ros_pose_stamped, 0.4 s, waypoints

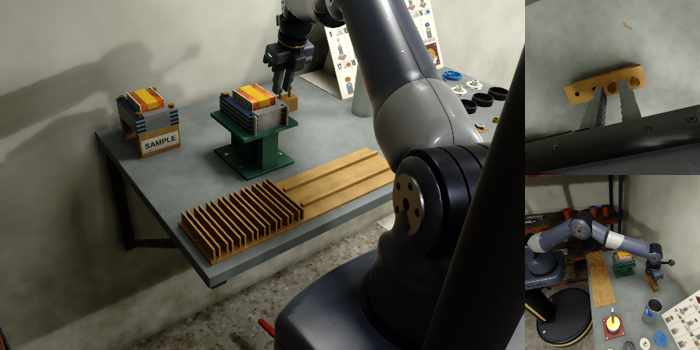R 720 -254 65, 25 0 -97, 0 -100 0, 20. Base. Camera -153 405 566, 67 -47 -58, -56 -83 1
pose: {position: {x: 0.7204, y: -0.2540, z: 0.0649}, orientation: {x: -0.992, y: -0.001, z: -0.124, w: 0.001}}
gripper: {position: 0.0200}
base: {forward: 0.0000, left: 0.0000, turn_left: 0.000}

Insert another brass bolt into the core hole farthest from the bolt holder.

pose: {position: {x: 0.7214, y: -0.2540, z: 0.0654}, orientation: {x: -0.992, y: -0.001, z: -0.127, w: -0.002}}
gripper: {position: 0.0000}
base: {forward: 0.0000, left: 0.0001, turn_left: 0.000}
